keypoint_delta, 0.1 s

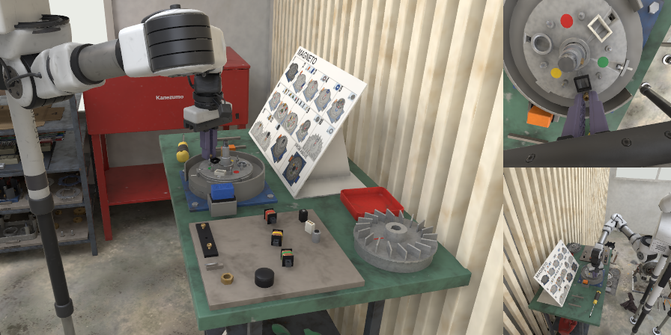R -94 461 1053, 0 100 0, -72 0 -70, 8. Base. Camera 519, 1 43 90, 100 -2 0

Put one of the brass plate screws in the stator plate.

R500504500495500495505500505 B500500500
